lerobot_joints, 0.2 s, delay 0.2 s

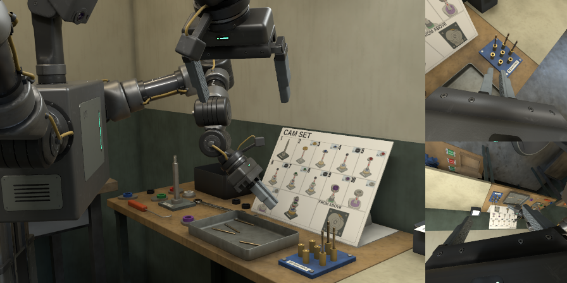R joints -3 131 15 94 -53 66 68, 446 -428 453, 21 53 -82, -93 37 0, 110. L joints 106 14 -113 121 -62 -40 -9, 555 58 140, 65 -22 -72, -37 -93 -5, 15. Torso joints 725. Base. Camera 384 -1127 502, 2 99 -17, 100 -3 -3
{"right_j1.pos": -3.0, "right_j2.pos": 130.7, "right_j3.pos": 15.4, "right_j4.pos": 94.4, "right_j5.pos": -52.7, "right_j6.pos": 65.9, "right_j7.pos": 67.9, "right_grip.pos": 100, "left_j1.pos": 106.0, "left_j2.pos": 14.1, "left_j3.pos": -113.3, "left_j4.pos": 121.1, "left_j5.pos": -61.8, "left_j6.pos": -39.8, "left_j7.pos": -9.4, "left_grip.pos": 13, "t1.pos": 725.3, "forward.pos": 0.0, "left.pos": 0.0, "turn_left.pos": 0.0}

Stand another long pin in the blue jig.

{"right_j1.pos": -3.2, "right_j2.pos": 130.8, "right_j3.pos": 15.4, "right_j4.pos": 94.2, "right_j5.pos": -52.7, "right_j6.pos": 66.0, "right_j7.pos": 67.7, "right_grip.pos": 100, "left_j1.pos": 101.5, "left_j2.pos": 31.1, "left_j3.pos": -114.2, "left_j4.pos": 129.2, "left_j5.pos": -52.3, "left_j6.pos": -32.5, "left_j7.pos": -33.8, "left_grip.pos": 13, "t1.pos": 724.6, "forward.pos": 0.0, "left.pos": 0.0, "turn_left.pos": 0.0}
